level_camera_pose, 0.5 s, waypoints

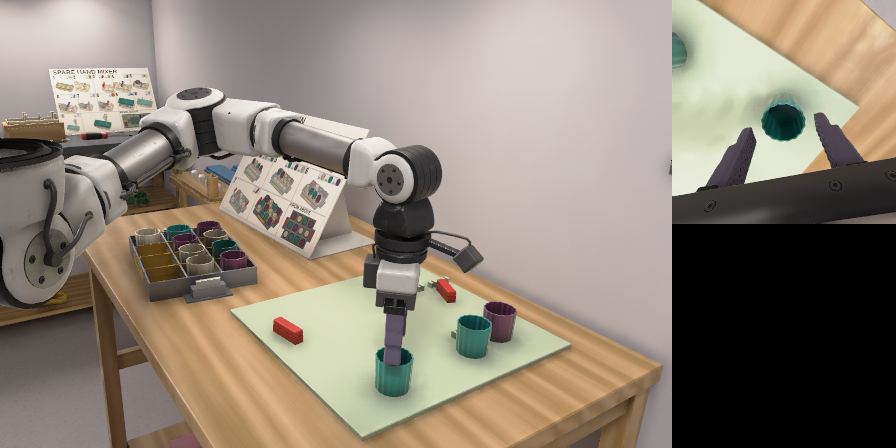R 89 387 666, 0 100 0, -20 0 -98, 64. Base. Camera 467, 1 32 95, 100 -3 0
R522597417500600500480500402064 B500500500

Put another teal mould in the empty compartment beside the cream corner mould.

R522602417500600500480500402064
